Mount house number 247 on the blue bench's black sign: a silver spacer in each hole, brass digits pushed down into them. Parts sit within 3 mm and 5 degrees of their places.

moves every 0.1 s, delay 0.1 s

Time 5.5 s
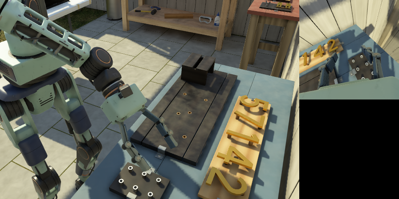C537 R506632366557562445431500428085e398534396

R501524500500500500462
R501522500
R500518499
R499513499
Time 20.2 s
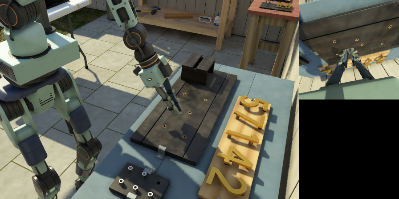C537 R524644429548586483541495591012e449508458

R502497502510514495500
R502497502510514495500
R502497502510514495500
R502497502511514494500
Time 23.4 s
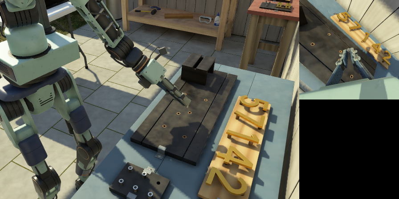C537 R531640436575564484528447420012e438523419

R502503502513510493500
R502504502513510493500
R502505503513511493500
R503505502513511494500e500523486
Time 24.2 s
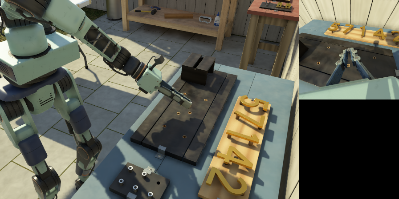C537 R533644438582554482491481402012e435543404

hold
R500500500
hold
hold
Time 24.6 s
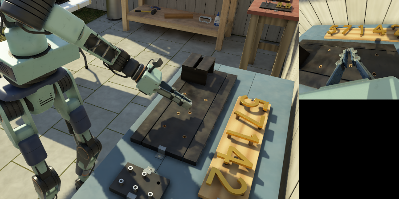C537 R533645438583552482485488402012e435548402

hold
R501502501504504498500
R502504501509508496500
R501504501508507496500
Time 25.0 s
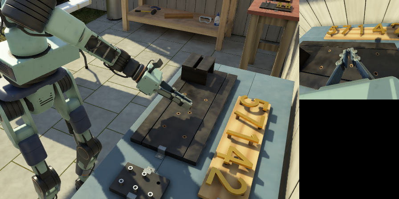C537 R534646439584551480481493402012e435549402

R500502501505504497500
hold
hold
R501500500
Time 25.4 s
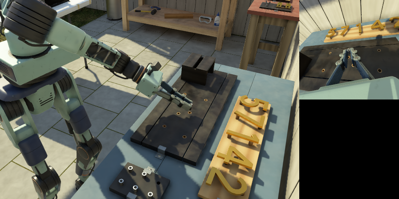C537 R534647439584550479476500403012e434555400

hold
hold
hold
R501503505
R502507509
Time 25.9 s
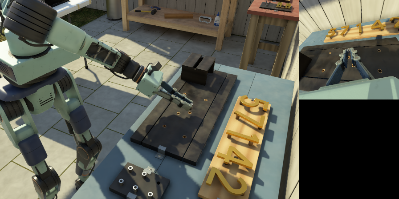C537 R534647439584550479476500403012e435555400

R501509507
R500509503
R500508500
R500507500
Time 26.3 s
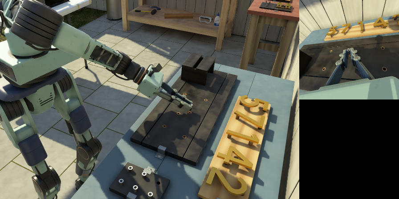C537 R535650441584550479476500403012e437559401

R500505500
R500503500
R500503500
R500503500
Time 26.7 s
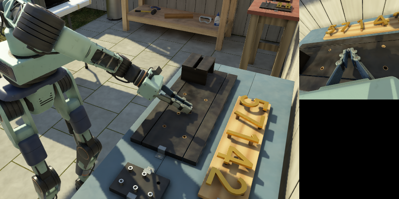C537 R535652441584550479476500403012e438561400

R500503500
R500503500
hold
R500502500
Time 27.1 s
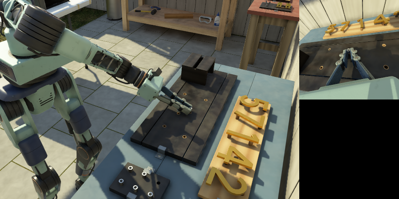C537 R535654441584550479476500403012e438562400

hold
hold
R500501500500500500520
hold
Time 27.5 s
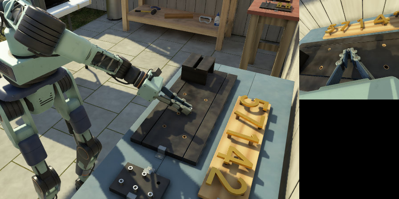C537 R535654441584549479476500403012e438562400

hold
hold
hold
hold
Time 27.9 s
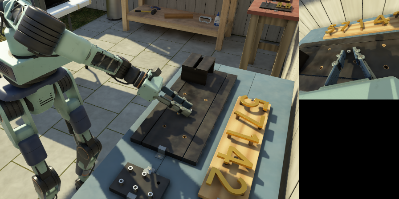C537 R534654441585549479476500403032e438563400

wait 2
R500498500
R500493500
R501487500
R500484499
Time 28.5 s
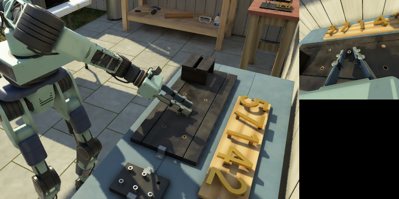C537 R535652441584549479476500403032e438561400

R498484495501501500500
R495486488501503501500
R491488476500505501500
R486491465501507501500
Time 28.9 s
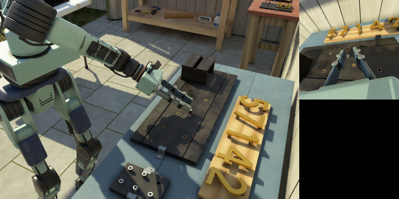C537 R533645438583550477473501404032e435555400

R483494456501508502500
R482496453501509502500
R482498451501510502500e475486495
R481500451501510502500e477487496
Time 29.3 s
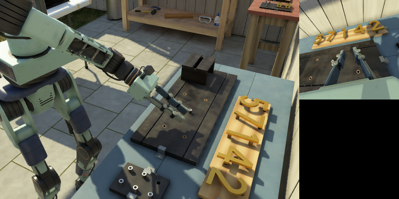C537 R526642419579553468461501408032e423548396

R481500451501510502500
R481500451501510502500
R481500451501510502500
R482500452501510502500
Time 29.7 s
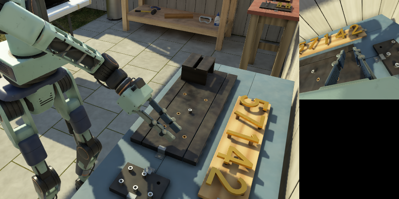C537 R517642397571556457448502415032e413543395

R481500452501510502500
R481500452501510502500
R481501453501509502500
R482503455501509502500
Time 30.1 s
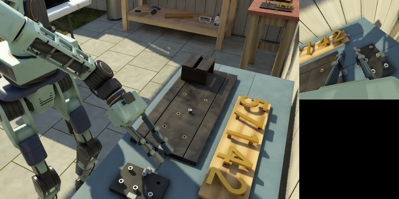C537 R508642376563558448436501423032e405540394

R484505459501508502500
R487506466501507502500
R490507475500506501500
R493507483500504501500
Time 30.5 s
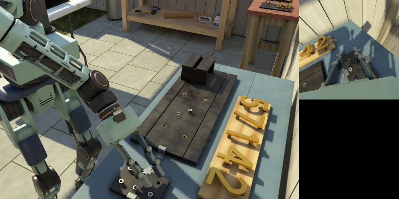C537 R502644360556561443428501430032e401539394

R497506491
R499505496500501500500
R499504499
hold
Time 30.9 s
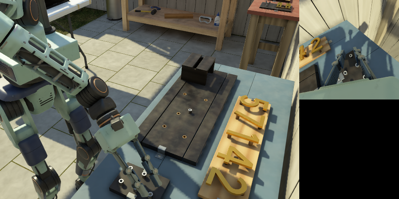C537 R500647355553561441425501433032e401542393

hold
R500500500
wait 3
R500504500
R501507500
R501509500
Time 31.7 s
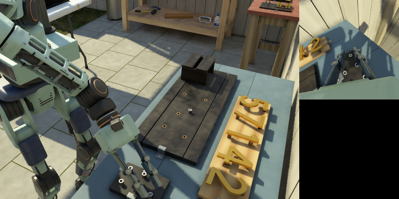C537 R500648355553561441425500433032e401543393

R500510500
R500509499
R500506499
R500503500
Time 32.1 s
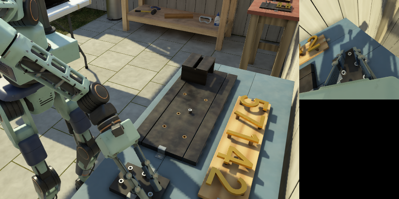C537 R500652355553561441425500433032e402546392

hold
hold
R500500500500500500468
hold
hold
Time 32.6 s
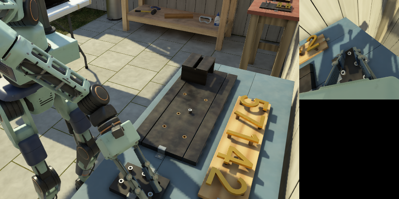C537 R500653355553561441425500433032e402547391

hold
hold
hold
hold
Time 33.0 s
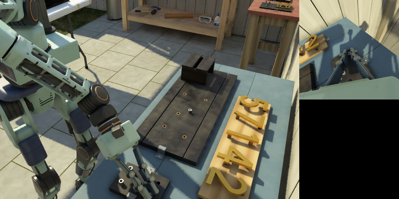C537 R500653355553561441425500433012e402547391

hold
R500496500
R500492500
R500488500
R500485501
R502484505500499500500
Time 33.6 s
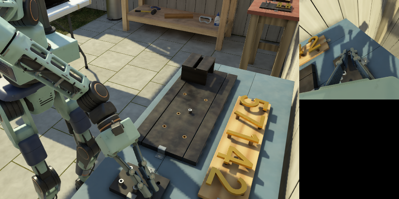C537 R500650355553561441425500433012e402544392

R506486512500498501500
R512488523500495501500
R518490534500493500500
R522493542500492500500
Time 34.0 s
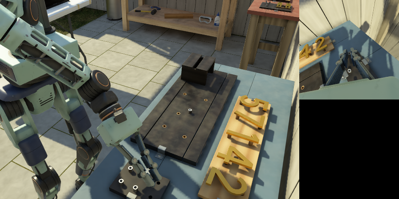C537 R503644360555562443428500430012e403538395

R524496546500491500500
R525497546500490500500
R524498546500490500500
R524499546500490500500e521499506
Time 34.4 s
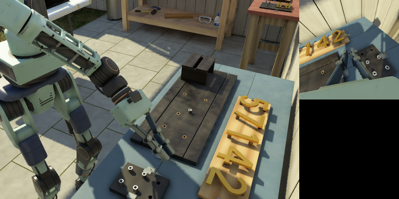C537 R513641380562561451438500422012e410537397

R525499547500490500500e522500507
R525498547500490500500e522501507
R524499547501490500500e523502508
R524499547501490499500
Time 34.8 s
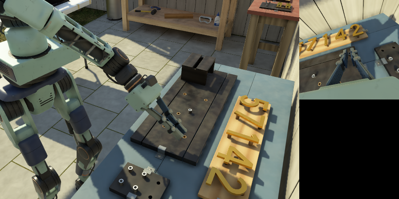C537 R524641400568561460450499413012e419537400

R524499546500490500500
R524499547500490500500
R524498546500490500500
R524498546500490500500
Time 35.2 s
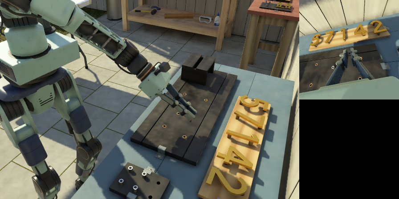C537 R534640418573561470462500407012e430538404

R525499547500490500500
R524501546500491500500
R522502543500491500500
R519504539501492499500
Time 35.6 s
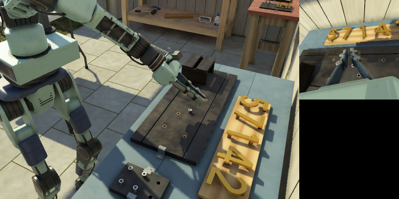C537 R546640441577562482477499403012e441540410

R517505533501493499500
R513506524500494500500
R508507516500496500500
R504506509
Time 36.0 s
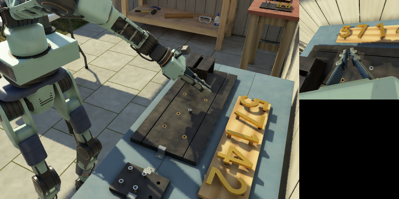C537 R554642456578561490488500401012e450544415

R502504504500499500500
R501503502
hold
hold
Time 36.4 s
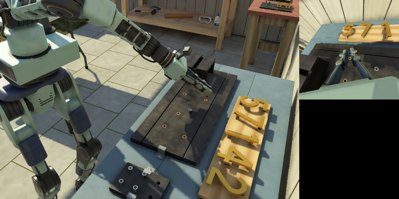C537 R555644458579561492490500400012e452546416

R500500499
hold
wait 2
R499504504
R499508507
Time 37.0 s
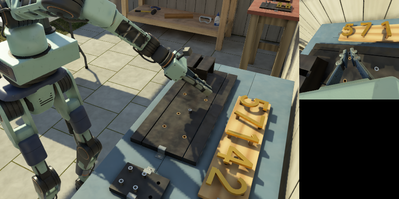C537 R555645458579561492490500401012e451546416

R500509505
R500508501
R500507499
R500505500
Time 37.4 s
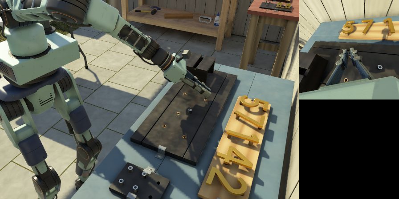C537 R555648460579561492490500400012e453549416

R500504500
R500504500
R500505500
R500507500
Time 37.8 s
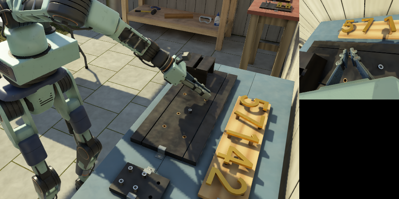C537 R555650460579561492490500400012e454551416

R500506500
R500504500
hold
hold
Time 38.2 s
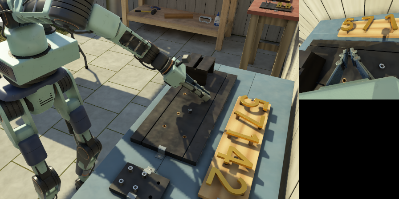C537 R555652460579561492490500400012e454553415

R500500500500500500520
hold
hold
hold
hold
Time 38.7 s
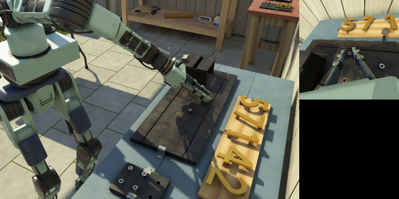C537 R555652460579561492490500400031e454554415

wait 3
R500496500
R500491500
R499487500
R499485499
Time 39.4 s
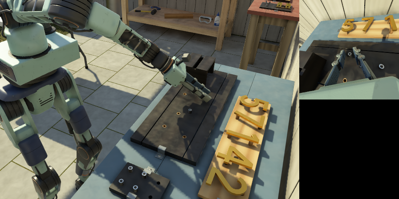C537 R555651460579561492490500400032e454552416

R497485495500501500500
R493486489500503500500
R486488478500505500500
R479491468500507500500
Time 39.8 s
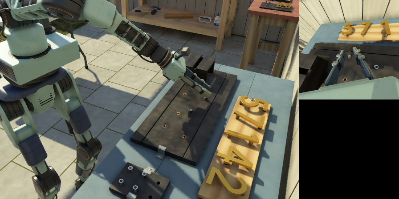C537 R553644458578561490488500401032e451546415

R475495460500509500500
R473498457500510500500
R471500455500510500500
R471500455500510500500
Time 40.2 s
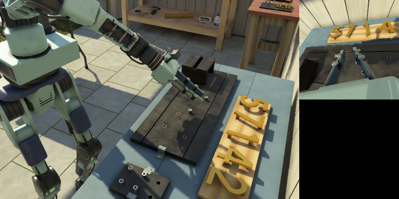C537 R544641444577561482478500403032e441541409

R471500455500510500500
R471501455500510501500
R471501456500510501500
R472501456500510500500
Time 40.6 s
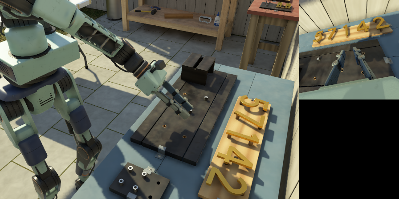C537 R529641422573562470461500408032e428539402

R471501455500510500500
R472501455500510500500
R471501456500510500500
R471501456500510500500
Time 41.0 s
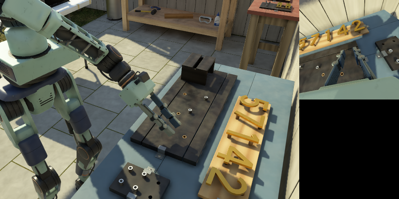C537 R517642402568562459448501415032e415537398

R472502457500510501500
R473504457499510501500
R476506462499509500500
R479507468500508500500
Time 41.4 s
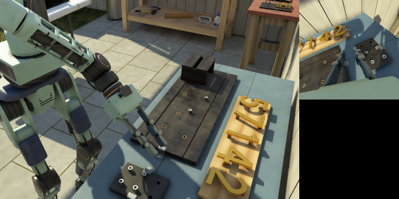C537 R504643383560562450436500423032e405536396

R485507477500506500500
R490507484500504500500
R495507491
R497505496
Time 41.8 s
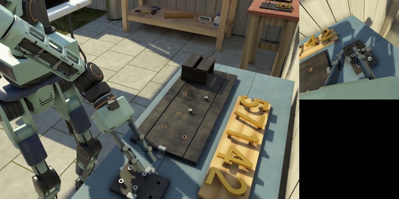C537 R497646372556562445429500429032e400538394

R499503499
R500502500
hold
hold
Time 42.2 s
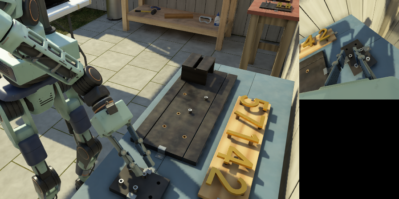C537 R496648371556562444429500429032e399540394

hold
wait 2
R499503500
R499506500
R500509500e504506498
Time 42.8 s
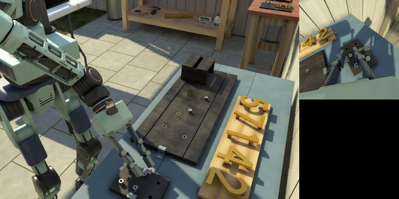C537 R496648371556562444429500429032e399540394

R500510500
R500508500
R500506500
hold
